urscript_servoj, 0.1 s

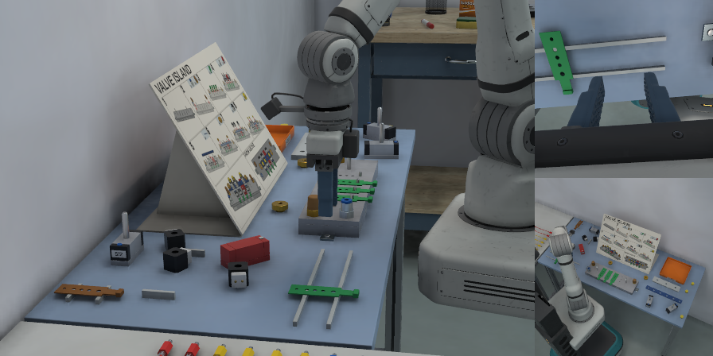R joints -56 8 126 -1 47 44, 275 318 111, 0 -1 -100, 21 -98 1, 40. Torso joints 399. Camera -178 1516 566, 40 -86 -31, -91 -41 -2
servoj([-0.9825, 0.1330, 2.1960, -0.0118, 0.8186, 0.7765])
rq_move(163)
set_torso([0.399])

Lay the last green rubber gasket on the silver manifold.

servoj([-1.0886, 0.2580, 2.0941, -0.0004, 0.7902, 0.8737])
